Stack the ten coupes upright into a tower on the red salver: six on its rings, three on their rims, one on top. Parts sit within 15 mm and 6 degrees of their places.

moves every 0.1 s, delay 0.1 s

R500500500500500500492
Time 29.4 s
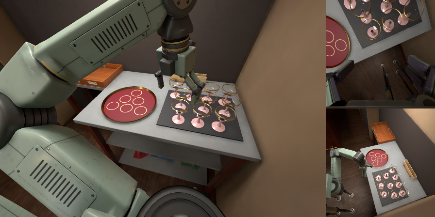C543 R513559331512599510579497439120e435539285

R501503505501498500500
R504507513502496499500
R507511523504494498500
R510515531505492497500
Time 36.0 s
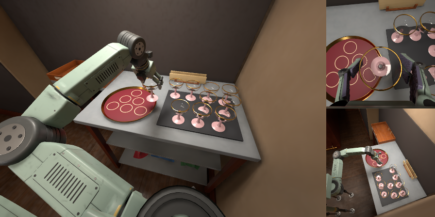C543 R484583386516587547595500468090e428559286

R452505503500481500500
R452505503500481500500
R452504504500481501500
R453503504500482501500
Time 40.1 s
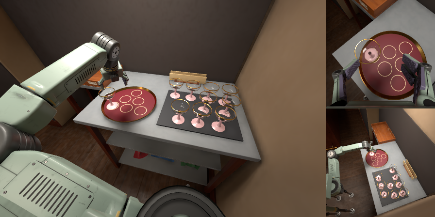C543 R443584384473587541584500555102e427549277

R550503485500498500500
R550503486499498500500
R551503486499498499500
R549504485499498499500e509500519
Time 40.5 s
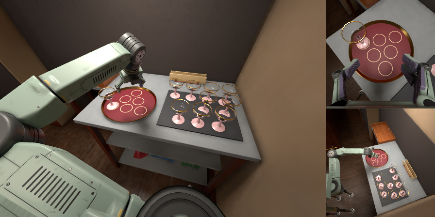C543 R465584377471587540582500557102e430545281

R550504485499498499500e510507526
R551504485499497499500e513501526
R551503485e518493525
R550503485500498500500e521490525
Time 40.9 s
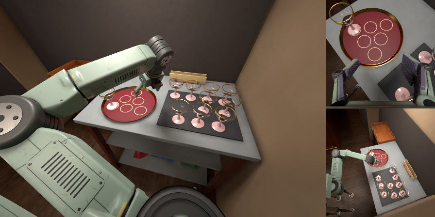C543 R487586371471587539580500560102e436544292

R549504485500498500500
R549504485499498500500
R546503486499498499500
R540502488499498499500
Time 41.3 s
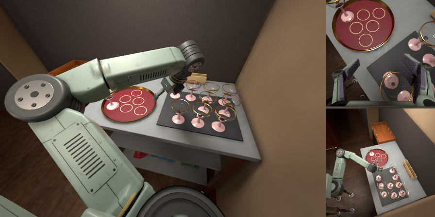C543 R508587364469587538578500563102e447540303

R532502491
R523502494500499500500
R515501496
R507500498
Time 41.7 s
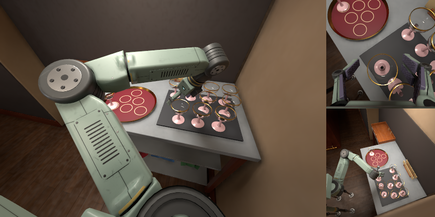C543 R520588361468587537576500565102e454537308

hold
R500500500
hold
R500502500
R500508500500502500500
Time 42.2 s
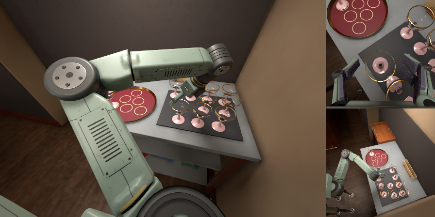C543 R522588360469588537576500565102e455537309

R500516500500503500500
R500522500500503500500
R500523500
R500518499
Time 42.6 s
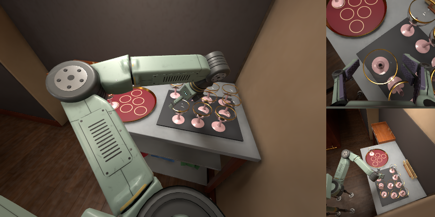C543 R522594360470587538579500562102e454540309

R500511499
R500505500
hold
hold
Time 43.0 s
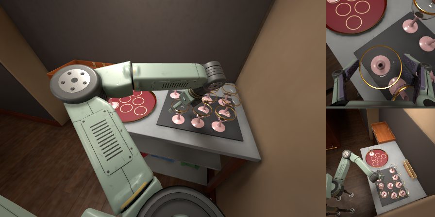C543 R522600360470587538579500562102e454542310

R500500500500500500484
hold
hold
hold
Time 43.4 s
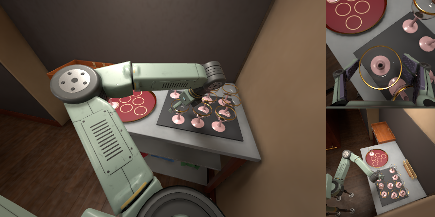C543 R522600360470587538579500562094e454542310

hold
hold
hold
hold
R499491501
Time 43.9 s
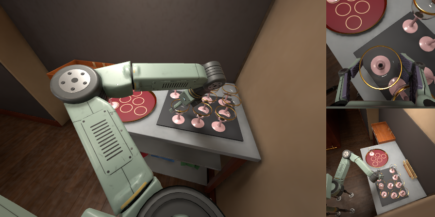C543 R522600360470587538579500562089e454542310

R495481503500501500500
R484475509500503499500
R473472515500506500500
R463477521500508500500e474507478
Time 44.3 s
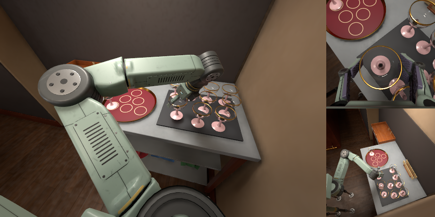C543 R515590364472588539582500558089e449540304

R458486524500510500500
R455494526500511500500
R454498526501511501500
R453500527501511501500
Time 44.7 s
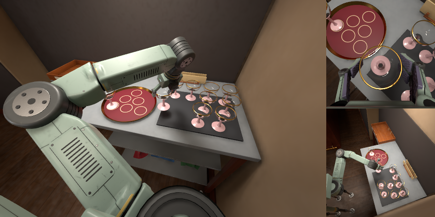C543 R499586374478588542589500546089e440545297

R454501527500510500500
R453502527500510500500
R455502526501511500500
R455502526501511500500
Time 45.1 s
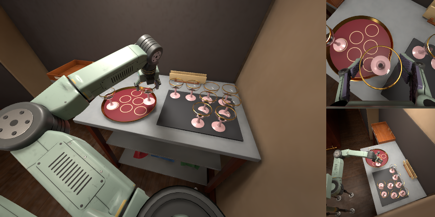C543 R476587387487588546596500529089e431554289

R454502526501511501500
R455502526501511501500
R455502526501510500500
R456503526500510500500
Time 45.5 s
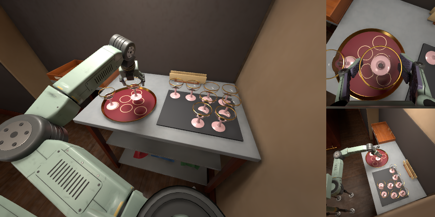C543 R455588398494588548599500513089e429560288

R460506524500510501500
R466511520501508501500
R476515515501506500500
R488515509
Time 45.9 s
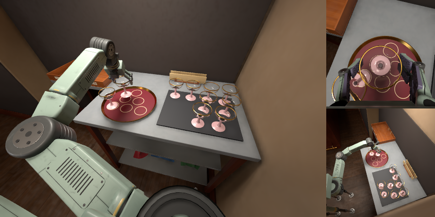C543 R441592406500588548600500501089e430564291

R496512504500501501500
R499506501
hold
hold
